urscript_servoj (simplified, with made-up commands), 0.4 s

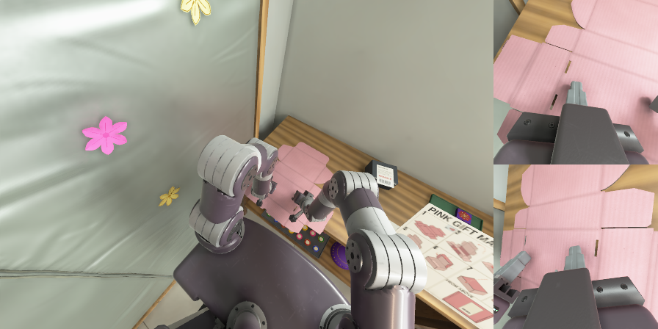R joints -33 61 32 86 -10 -41 34, 453 91 782, 50 45 -74, 24 -89 -37, 0. L joints 5 24 96 58 11 -40 -8, 429 247 783, 64 17 -75, 17 -98 -8, 0. Torso joints 764. Base. Head 39 56. Camera -2 45 1627, 43 35 -83, 63 -78 0
right: servoj([-0.5685, 1.0708, 0.5576, 1.5025, -0.1663, -0.7221, 0.5977])
right: rq_move(255)
left: servoj([0.0843, 0.4265, 1.6838, 1.0076, 0.1852, -0.7046, -0.1341])
left: rq_move(255)
set_torso([0.764])
set_base([0.000, 0.000, 0.0000])
set_head([0.6804, 0.9823])

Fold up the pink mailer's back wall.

right: servoj([-0.3552, 0.9509, 0.6275, 1.6491, -0.4202, -0.9048, 0.7152])
left: servoj([0.1370, 0.3812, 1.6808, 1.0976, -0.0944, -0.7483, -0.0887])
left: rq_move(153)
